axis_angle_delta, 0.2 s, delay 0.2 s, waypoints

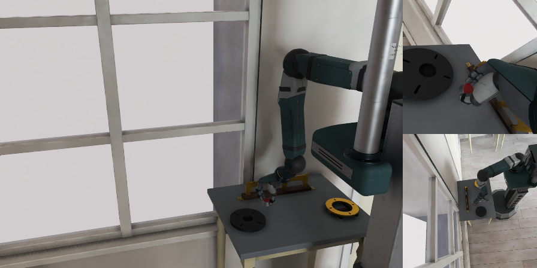R 452 170 59, 0 0 -100, 93 37 0, 31, tips 15 24 124, 21 68 124, 4 71 125. Camera -709 718 863, 90 -22 -38, -24 -97 -1

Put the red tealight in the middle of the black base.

position: -3.6 7.6 -0.2; rotation: 0.06 0.07 1.00 6.0; gripper: 1.6; thumb: 0.0 0.8 -0.1; index: 0.0 -0.2 0.0; middle: 0.0 -0.3 -0.1
